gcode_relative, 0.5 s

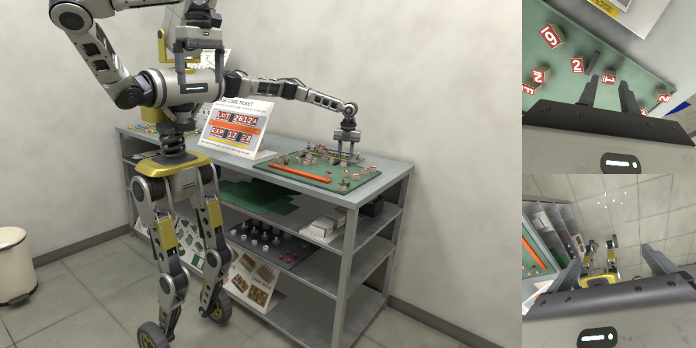R 364 -173 1267, 0 0 -100, 0 -100 0, 110. L 399 605 909, 0 0 -100, 95 31 0, 37. Base. Camera 1060 -731 1326, -62 71 -34, 75 66 2

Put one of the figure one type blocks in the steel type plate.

T2 G91 G1 X0.6 Y-1.4 Z-25.6
